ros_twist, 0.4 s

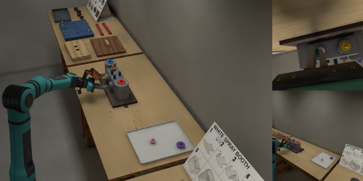R 697 446 898, 89 -10 -44, 11 99 0, 11. Camera 108 -1276 2167, 35 73 -58, 90 -44 0

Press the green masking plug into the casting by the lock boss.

twist: {linear: {x: 0.010, y: 0.006, z: 0.001}, angular: {x: 0.00, y: -0.01, z: 0.00}}
gripper: {position: 0.000}
